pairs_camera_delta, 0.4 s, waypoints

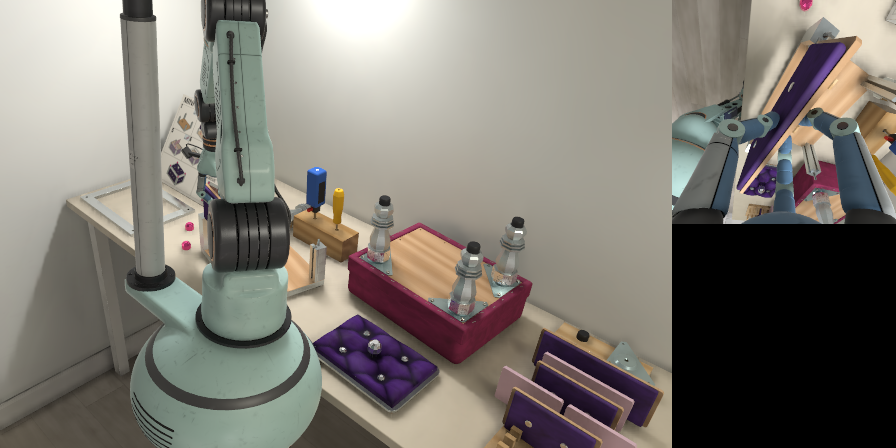R -287 -51 1402, -5 86 51, 83 -24 49, 22, tips 0 -14 147, 18 11 146, -18 11 147. Base. Camera 903, 6 -86 -51

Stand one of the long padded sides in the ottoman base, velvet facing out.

position x=-4 y=+40 z=+23 grip=-15 thumb thumb_x=+0 thumb_y=+17 thumb_z=-9 index index_x=-5 index_y=-12 index_z=-4 middle middle_x=+6 middle_y=-13 middle_z=-5 | base forward=+0 left=+0 turn_left=+0.0
